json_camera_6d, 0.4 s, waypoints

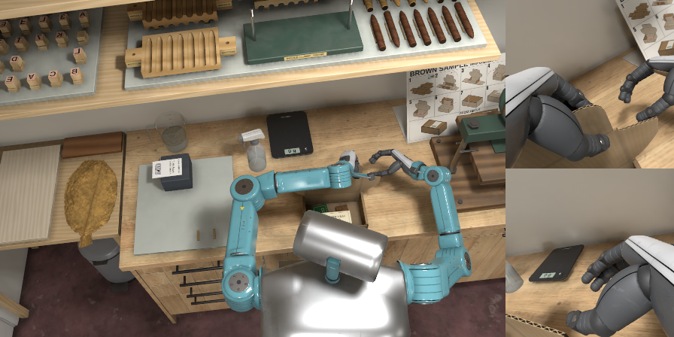R 432 -6 1763, -82 33 47, -3 -84 53, 40, tips 15 20 124, 21 74 126, 4 75 125. L 349 9 1674, 43 42 80, 4 87 -48, 15, tips 16 -30 124, 21 -58 126, 4 -62 125. Base. Camera 1676, -8 -53 -84
{"right": {"position": [0.432, -0.006, 1.763], "rotation": [-0.568, -0.424, -0.706, -0.033, -0.845, 0.534], "gripper": 0.040, "thumb": [0.015, 0.020, 0.124], "index": [0.021, 0.074, 0.126], "middle": [0.004, 0.075, 0.125]}, "left": {"position": [0.349, 0.009, 1.674], "rotation": [0.903, -0.236, -0.359, 0.036, 0.874, -0.485], "gripper": 0.015, "thumb": [0.016, -0.030, 0.124], "index": [0.021, -0.058, 0.126], "middle": [0.004, -0.062, 0.125]}, "base": [0.000, 0.000, 0.000]}

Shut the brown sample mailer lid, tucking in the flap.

{"right": {"position": [0.426, -0.005, 1.763], "rotation": [-0.568, -0.424, -0.706, -0.033, -0.845, 0.534], "gripper": 0.040, "thumb": [0.015, 0.019, 0.124], "index": [0.021, 0.074, 0.125], "middle": [0.004, 0.075, 0.125]}, "left": {"position": [0.349, 0.009, 1.674], "rotation": [0.903, -0.239, -0.358, 0.039, 0.874, -0.485], "gripper": 0.000, "thumb": [0.015, -0.038, 0.125], "index": [0.021, -0.050, 0.125], "middle": [0.004, -0.054, 0.125]}, "base": [0.000, 0.000, 0.000]}
